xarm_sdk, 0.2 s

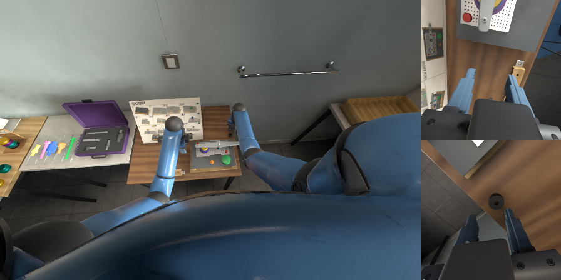R 562 -285 59, 0 0 -100, 63 77 0, 44. L 457 58 175, 0 -1 -100, -99 15 0, 49. Base. Camera 93 -14 905, 45 -10 -89, -22 -98 0
right.set_servo_cartesian([562.2, -284.7, 59.1, -179.9, -0.3, 140.7])
right.set_gripper_position(394)
left.set_servo_cartesian([457.5, 58.0, 175.0, 179.9, -0.4, -98.5])
left.set_gripper_position(441)
base.move(0.0, 0.0, 0.0)

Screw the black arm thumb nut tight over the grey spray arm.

right.set_servo_cartesian([562.8, -271.3, 51.8, -180.1, -0.2, 140.7])
left.set_servo_cartesian([459.8, 105.4, 172.1, 179.9, 0.0, -98.5])
base.move(0.0, -0.1, 0.0)
